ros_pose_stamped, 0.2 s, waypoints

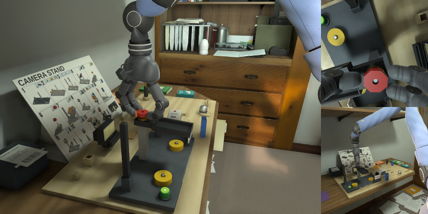R 613 -541 176, -2 -1 -100, 30 -95 0, 36, tips 0 -30 158, 15 29 160, -15 28 160. Base. Camera 913 -4 461, -51 -77 -39, -83 56 0
pose: {position: {x: 0.6133, y: -0.5405, z: 0.1760}, orientation: {x: 0.988, y: 0.154, z: -0.013, w: 0.003}}
gripper: {position: 0.0360}
thumb: {thumb_x: 0.0000, thumb_y: -0.0300, thumb_z: 0.1584}
index: {index_x: 0.0152, index_y: 0.0286, index_z: 0.1597}
middle: {middle_x: -0.0152, middle_y: 0.0284, middle_z: 0.1597}
base: {forward: 0.0000, left: 0.0000, turn_left: 0.000}

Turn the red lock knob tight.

pose: {position: {x: 0.6133, y: -0.5407, z: 0.1758}, orientation: {x: 0.987, y: 0.161, z: -0.013, w: 0.002}}
gripper: {position: 0.0269}
thumb: {thumb_x: 0.0000, thumb_y: -0.0250, thumb_z: 0.1584}
index: {index_x: 0.0152, index_y: 0.0236, index_z: 0.1597}
middle: {middle_x: -0.0152, middle_y: 0.0234, middle_z: 0.1597}
